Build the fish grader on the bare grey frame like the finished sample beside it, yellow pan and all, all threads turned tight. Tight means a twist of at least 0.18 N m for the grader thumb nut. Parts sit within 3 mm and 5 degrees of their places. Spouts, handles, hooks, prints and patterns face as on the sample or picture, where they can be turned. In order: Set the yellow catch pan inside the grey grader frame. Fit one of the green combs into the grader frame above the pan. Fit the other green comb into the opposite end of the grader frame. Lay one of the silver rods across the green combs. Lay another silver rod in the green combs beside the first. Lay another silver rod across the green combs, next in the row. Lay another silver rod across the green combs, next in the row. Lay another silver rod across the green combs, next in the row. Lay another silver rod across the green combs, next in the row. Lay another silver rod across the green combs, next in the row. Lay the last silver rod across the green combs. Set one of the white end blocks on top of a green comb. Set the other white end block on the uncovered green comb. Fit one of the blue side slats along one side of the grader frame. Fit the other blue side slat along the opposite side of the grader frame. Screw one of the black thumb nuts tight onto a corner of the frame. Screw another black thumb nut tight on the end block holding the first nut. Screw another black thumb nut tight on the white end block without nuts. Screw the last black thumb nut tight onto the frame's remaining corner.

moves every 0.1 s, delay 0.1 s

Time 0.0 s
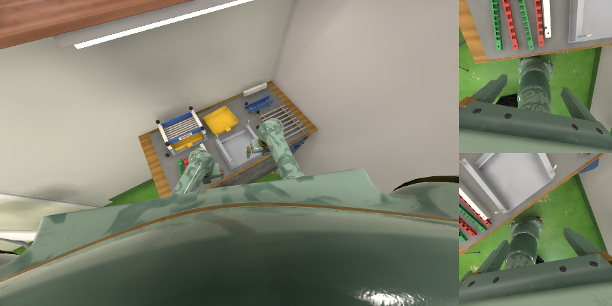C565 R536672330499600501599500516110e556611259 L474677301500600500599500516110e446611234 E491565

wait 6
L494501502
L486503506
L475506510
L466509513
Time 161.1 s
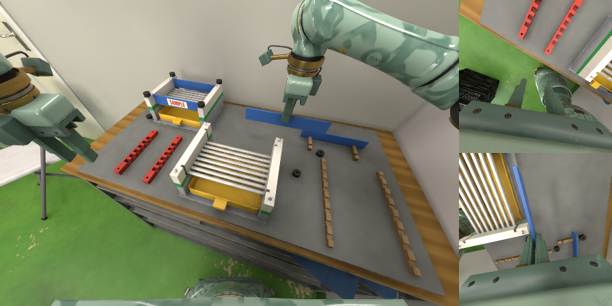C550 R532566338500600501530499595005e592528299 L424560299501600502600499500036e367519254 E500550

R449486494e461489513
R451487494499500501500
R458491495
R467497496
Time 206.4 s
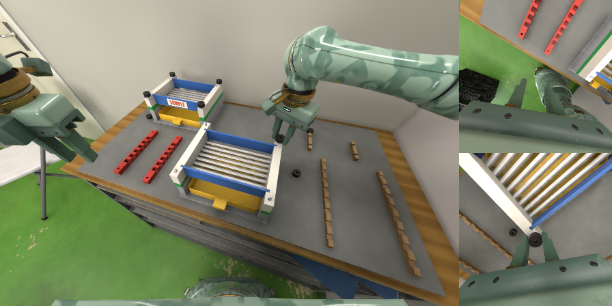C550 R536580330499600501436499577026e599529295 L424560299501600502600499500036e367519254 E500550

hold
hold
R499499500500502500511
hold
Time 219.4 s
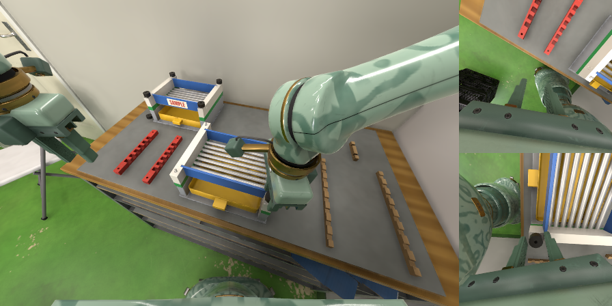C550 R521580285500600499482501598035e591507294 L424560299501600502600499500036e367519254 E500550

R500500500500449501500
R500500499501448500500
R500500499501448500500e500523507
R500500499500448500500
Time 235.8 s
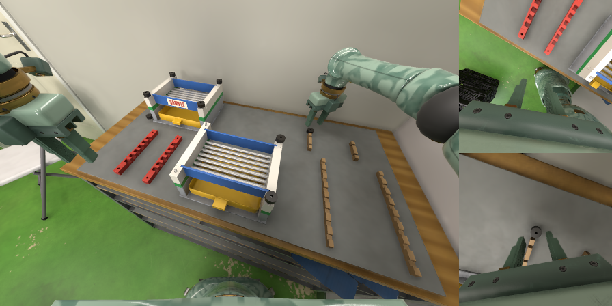C550 R583601372500600500598500522042e590537301 L424560299501600502600499500036e367519254 E500550

R501519500
R500516500
R500511499
R500505499
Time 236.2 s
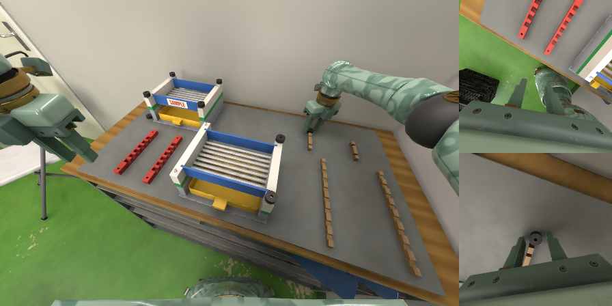C550 R583608372500600500598500521042e588541301 L424560299501600502600499500036e367519254 E500550

hold
R500500500
R500499500501500500477
hold
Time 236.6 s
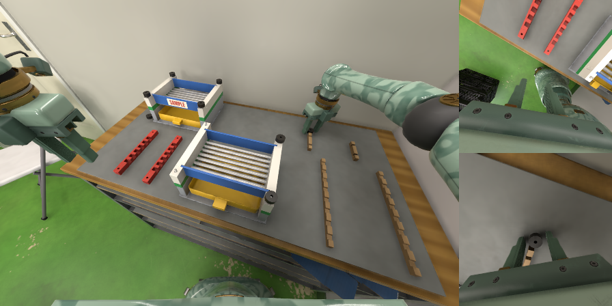C550 R583609372500600500598500522037e589541301 L424560299501600502600499500036e367519254 E500550

R500499499
hold
R500500500500500500493
R500499500500500500504
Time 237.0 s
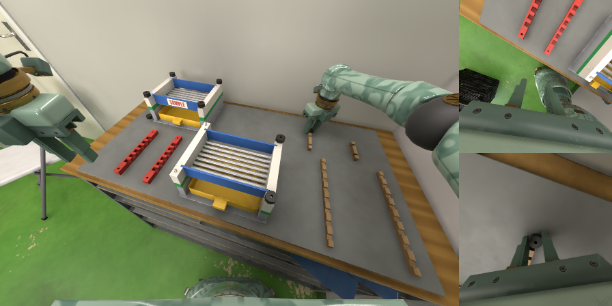C550 R583609372500600501598500522025e589541301 L424560299501600502600499500036e367519254 E500550

hold
hold
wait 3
R500491499500499500500
R497481499500497500500
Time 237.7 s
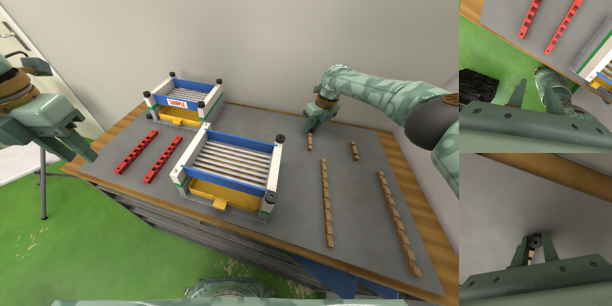C550 R583609372500600501598500522025e589540301 L424560299501600502600499500036e367519254 E500550

R488473497500488500500
R477471494499477500500
R465475492499465500500
R457482490500457500500e497488501
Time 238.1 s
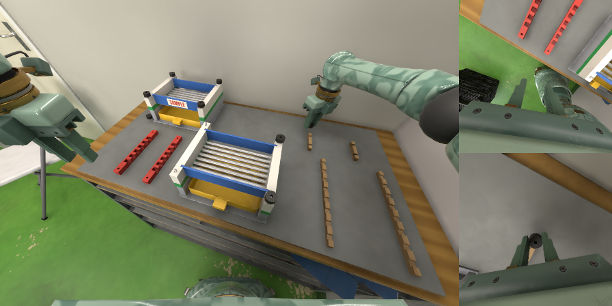C550 R576598371500600501589500545025e591534300 L424560299501600502600499500036e367519254 E500550

R454486489500454500500
R453486488500453500500
R453486488499453500500
R454486489499453500500
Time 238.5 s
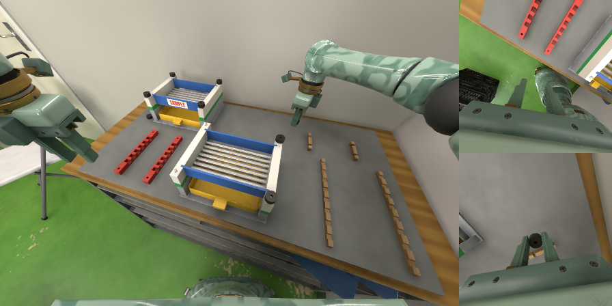C550 R556592366500600501539499592025e587531301 L424561299501600502600499500036e367520254 E500550

R454487489500453500500
R454487489500453500500e480496506
R454487489500453500500
R454486489500453501500
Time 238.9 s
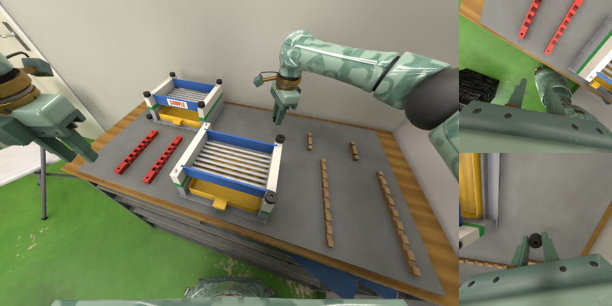C550 R536586361500600500469500595025e578530304 L424561299501600502600499500036e367519254 E500550

R454486489500453501500
R454486489500453500500
R454487489500454500500
R454487489500454500500
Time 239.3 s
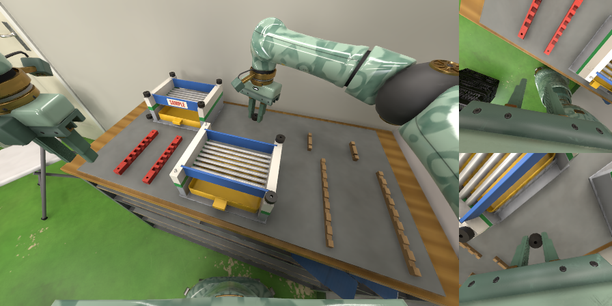C550 R515580357500600500414500551025e565531306 L424560299501600502600499500036e367519254 E500550

R454487489500453500500
R454487489500453500500
R454487489501453500500
R455487489501454501500
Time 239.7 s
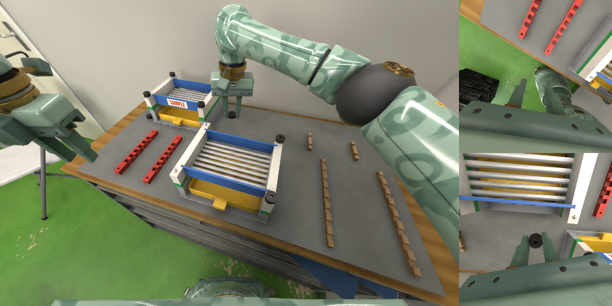C550 R495574352500600500402500483025e548532306 L424560299501600502600499500036e367519254 E500550

R462491490500461501500
R471497492500470500500
R483506496501482500500
R493511498501492500500
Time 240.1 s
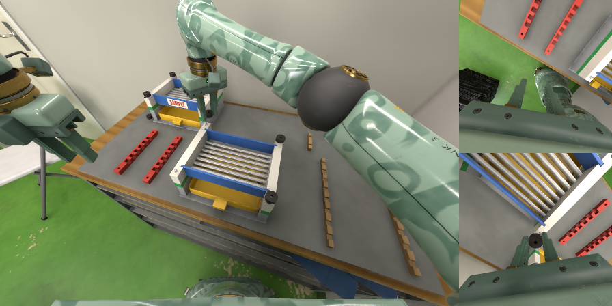C550 R480572348500600500424500435025e534533302 L424561299501600502600499500036e367519254 E500550

R499508499
hold
hold
hold
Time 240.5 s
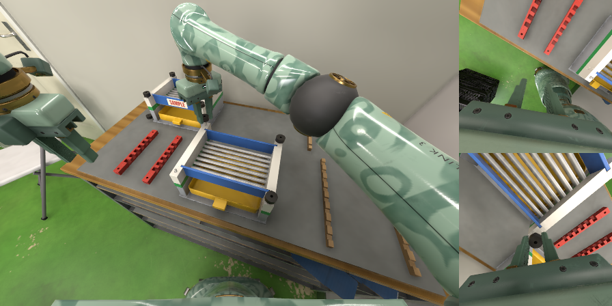C550 R479575348500600501427500432025e535534303 L424560299501600502600499500036e367519254 E500550

R500500500
hold
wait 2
R501503499
R501507499499500500500e503501500
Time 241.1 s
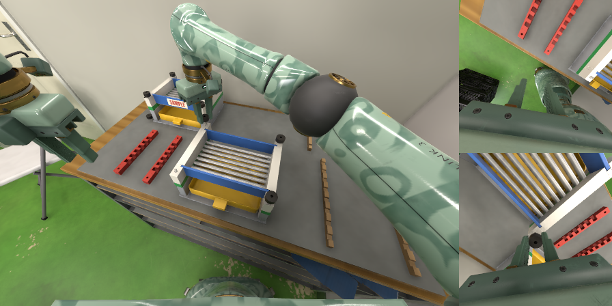C550 R479575348500600501426500432025e535534303 L424560299501600502600499500036e367519254 E500550

R501508500
R500506500
R500506499
R500505499
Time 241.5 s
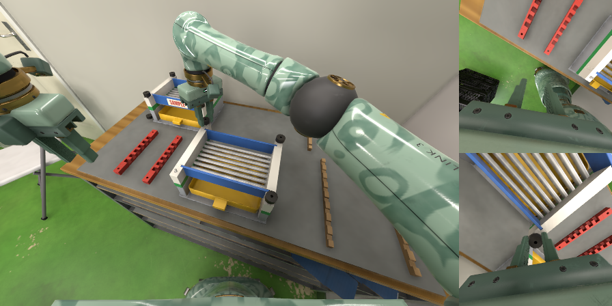C550 R479578348500600500426500432025e535535303 L424560299501600502600499500036e367519254 E500550

R500503499
hold
hold
R500502499500521500500
R500502499500543500500
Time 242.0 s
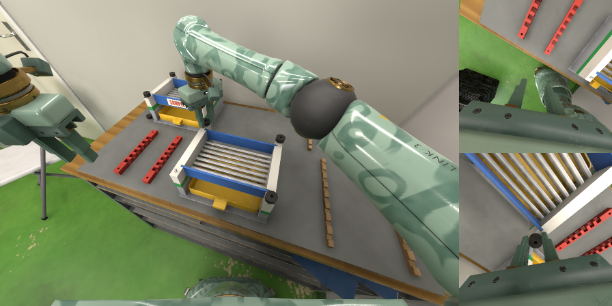C550 R480579348500600500424500435025e535535303 L424560299501600502600499500036e367519254 E500550

R500501499500551500500
R500501499500551500500
R500501499500552500500
R500501500500552500500e501491500
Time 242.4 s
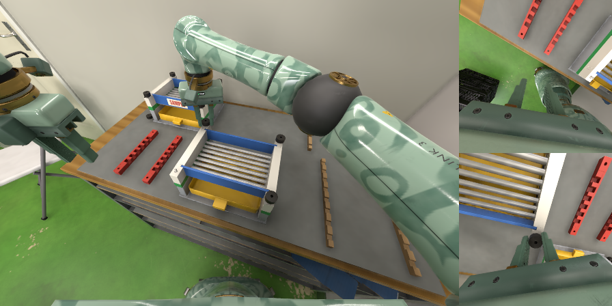C550 R479579348500600500400500504025e536533303 L424560299501600502600499500036e367519254 E500550

R501501500500552500500
R501501499500552500500
R501501499500552500500
R501501499500552500500
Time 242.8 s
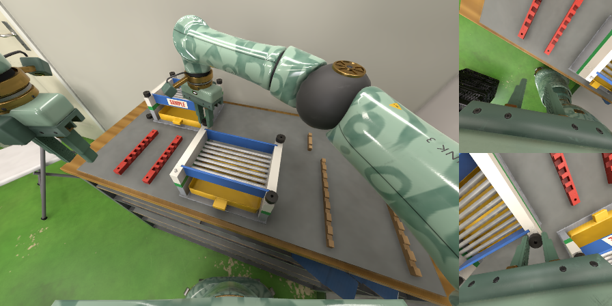C550 R479579348499600500431500573025e536529303 L424560299501600502600499500036e367519254 E500550

R501501499500552500500e499491499
R501501499500552500500
R502501499499552499500
R502501498499551500500
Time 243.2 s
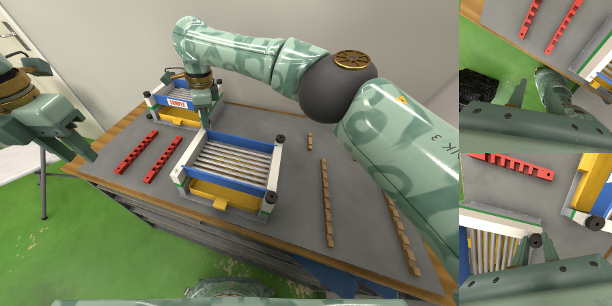C550 R479580348500600500502500600025e536526302 L424561299501600502600499500036e367520254 E500550

R502501498499552500500
R502501498499552500500e500500501
R501501498499552500500
R501501497499552500500e500502501
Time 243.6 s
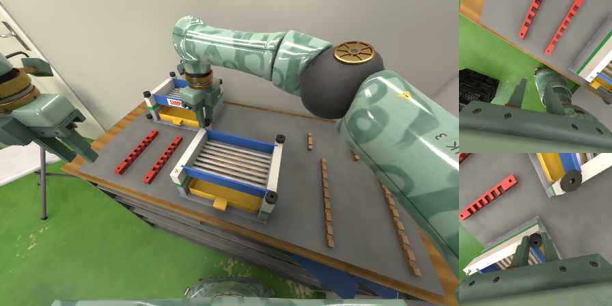C550 R479579348500600501571500571025e536525302 L424561299501600502600499500036e367519254 E500550

R501501497499552500500
R501501497499552500500e502502500
R501501497499552500500
R501501497499552500500e500502501
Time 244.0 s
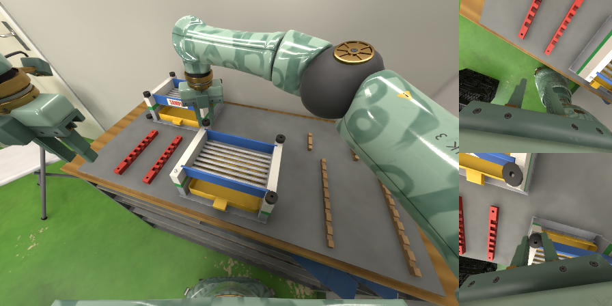C550 R479579348500600501600500501025e535525302 L424561299501600502600499500036e367519254 E500550

R500501497499551500500
R500501497499551500500e501501499
R500501497499552501500
R500501497499548501500
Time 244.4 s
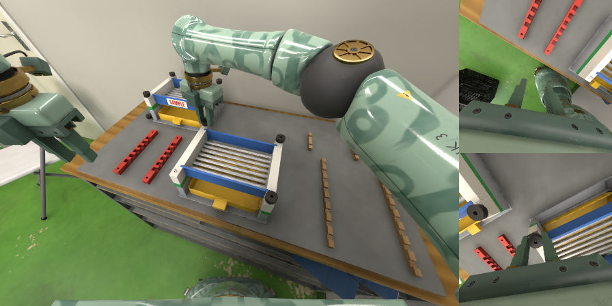C550 R480580348500600500572500431025e535524302 L424560299501600502600499500036e367519254 E500550

R500501498500530501500
R499500498500511500500
hold
hold
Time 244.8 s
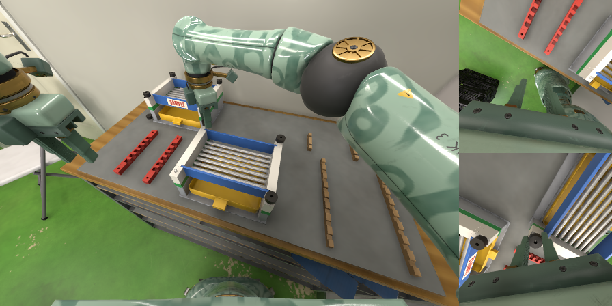C550 R480580348500600500543500410025e535523301 L424561299501600502600499500036e367519254 E500550

R499500498500500501510
hold
R501500499500497500500
R501500499500478500500
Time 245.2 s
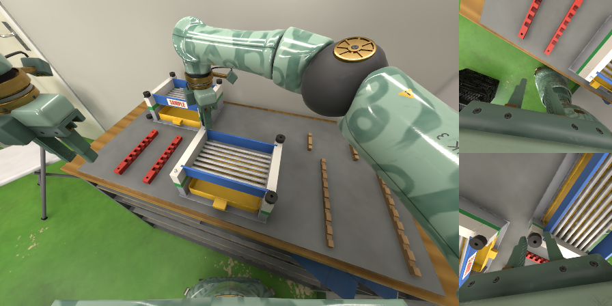C550 R479580348500600500543500410035e535524302 L424560299501600502600499500036e367519254 E500550

R500500499500458500500
R500499500500449500500
R500499500500447500500
R500500500500446500500
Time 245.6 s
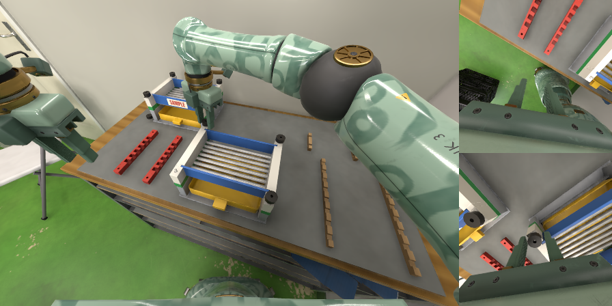C550 R479580348500600500588500452035e536527302 L424560299501600502600499500036e367519254 E500550

R501500500500447500500
R501500499500447500500
R500500499500447500500
R500499500500446500500
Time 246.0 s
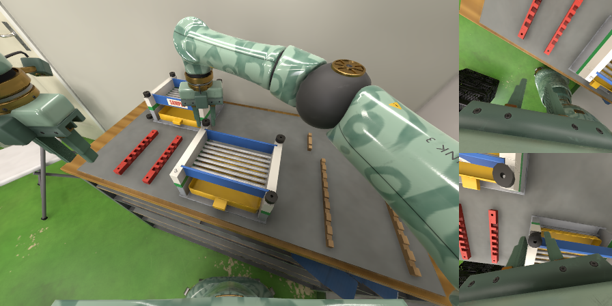C550 R480580348500600500595500530035e536531303 L424560299501600502600499500036e367519254 E500550

R500500499500446500500e500505500
R500500499500447500500
R500499500500447500500
R500499499500447501500
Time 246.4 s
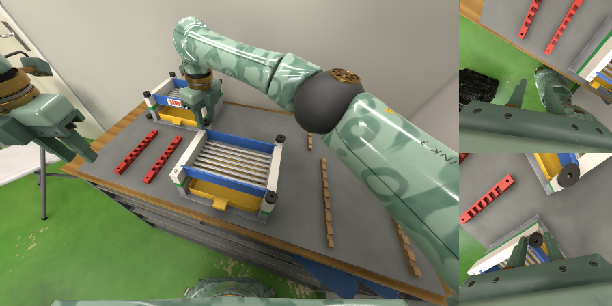C550 R479580348500600500545500589035e535534303 L424560299501600502600499500036e367519254 E500550

R500500499500447501500
R501500500501446500500
R500500500501446500500
R500500499500447500500
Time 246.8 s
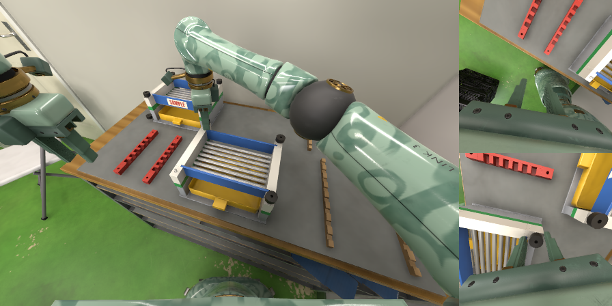C550 R480580348500600500466500594035e535538303 L424560299501600502600499500036e367519254 E500550

R500499499500447500500
R500499499500447500500
R500500499500447500500
R500500500500446500500
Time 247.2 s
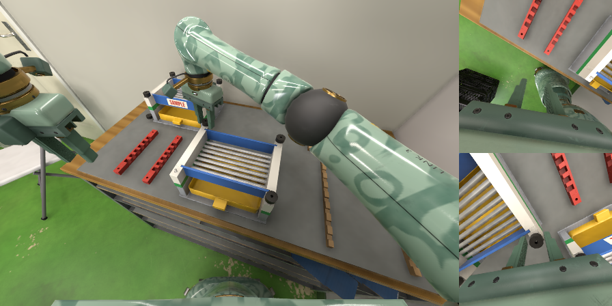C550 R479580348500600500409500541035e534540302 L424560299501600502600499500036e367519254 E500550

R500500500500446501500
R500499499500447501500
R501499499501447500500
R500500500501446500500
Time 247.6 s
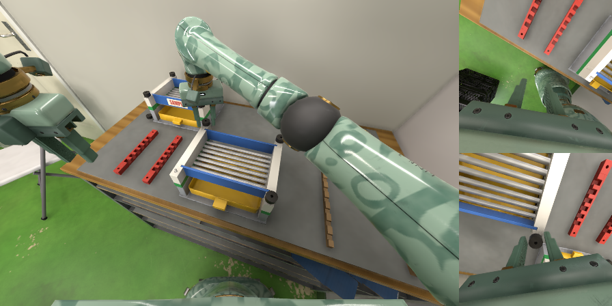C550 R479580348500600500407500463035e532543302 L424560299501600502600499500036e367519254 E500550

R500500500500450500500e499500500
R500500499500469500500
hold
hold
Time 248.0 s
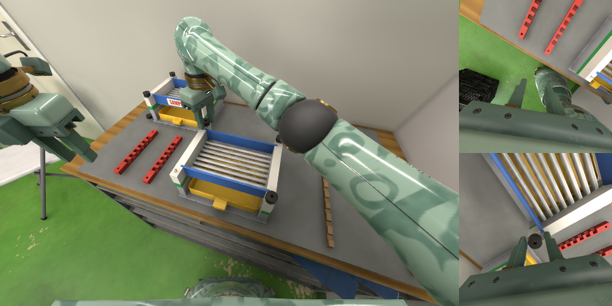C550 R479580348500600500443500418035e532544302 L424560299501600502600499500036e367519254 E500550

R500499500500500500484
hold
hold
hold
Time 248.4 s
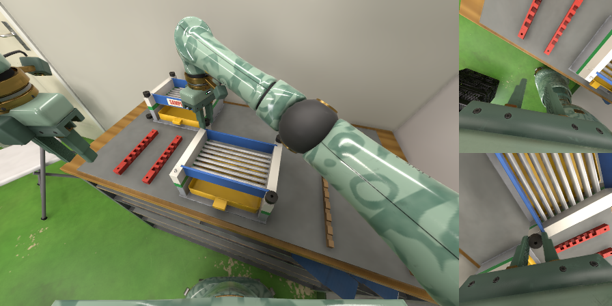C550 R479580348500600500443500418025e532543302 L424560299501600502600499500036e367519254 E500550

R500499499500504500500
R500499499500522500493
R500499499500541500504
R500499499500550500500
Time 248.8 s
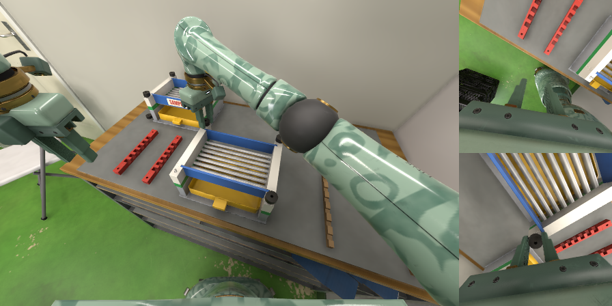C550 R479580348500600500426500432025e533542302 L424560299501600502600499500036e367519254 E500550

R500499499500552500500
R500499499500552500500
R500499499500551500500
R500499499500551500500
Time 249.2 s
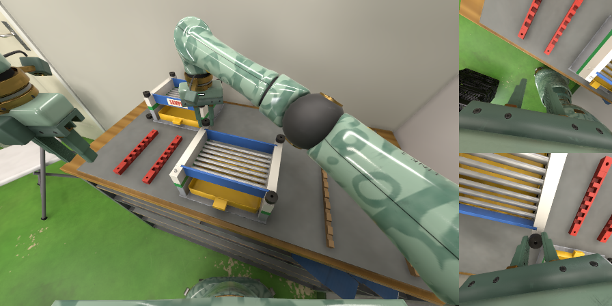C550 R479580348500600500400500503025e534540302 L424560299501600502600499500036e367519254 E500550

R501499499500552500500
R501499499500552500500
R501499499500552500500e503490501
R501499499500551500500
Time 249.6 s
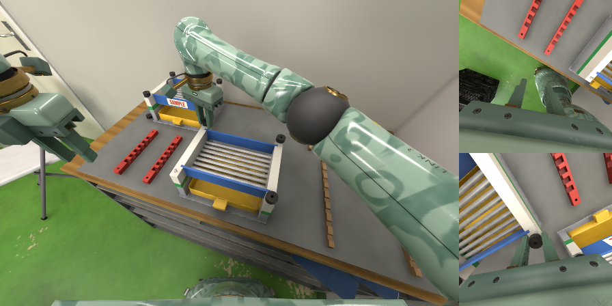C550 R479580348500600500431500573025e535537303 L424560299501600502600499500036e367519254 E500550

R501499499500551500500
R501499499500552499500
R501499499500552499500
R502499498500551500500
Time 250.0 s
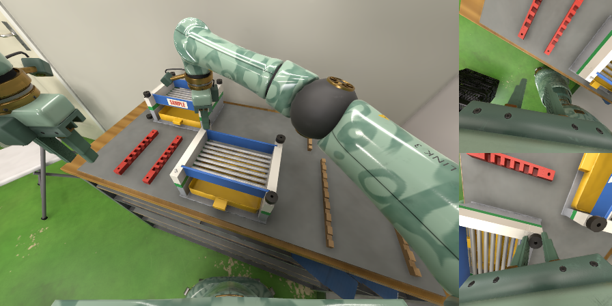C550 R479580348499600500502500600025e535535303 L424561299501600502600499500036e367520254 E500550

R502498498500551499500
R502498498499552499500
R501498498500551500500
R501498498499551500500e501489499
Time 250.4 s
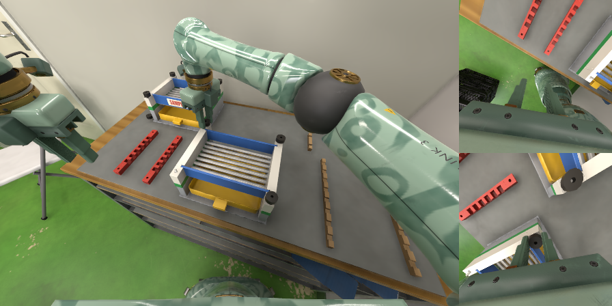C550 R479580348500600500571500570025e536532303 L424561299501600502600499500036e367519254 E500550

R501498498499552500500
R501498497499552500500
R501498497499551500500
R501498497499551500500
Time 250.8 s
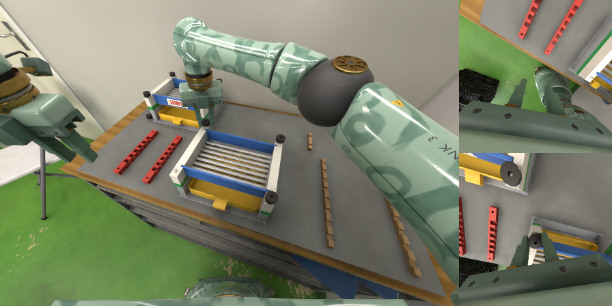C550 R479580348500600501600500500025e536528302 L424560299501600502600499500036e367519254 E500550

R500498497499552500500
R500498497499552500500
R500498497499551500500e497489497
R500498498499551500500
